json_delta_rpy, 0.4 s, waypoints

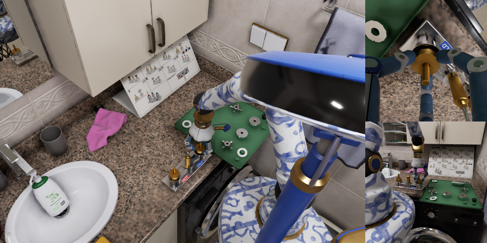R 395 170 67, 0 0 -100, -75 66 0, 31, tips 0 -24 145, 21 11 145, -19 12 145. Base. Camera -260 428 1071, 61 -17 -77, -26 -97 1

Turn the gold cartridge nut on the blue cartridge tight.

{"arm": {"position": {"x": -0.6, "y": -0.1, "z": 0.2}, "rotation": {"roll": 0.1, "pitch": 0.1, "yaw": -50.7}, "grip": 0.11, "thumb": {"thumb_x": 0.0, "thumb_y": 33.1, "thumb_z": -20.0}, "index": {"index_x": -38.2, "index_y": -20.9, "index_z": -31.0}, "middle": {"middle_x": 36.9, "middle_y": -23.1, "middle_z": -31.0}}}
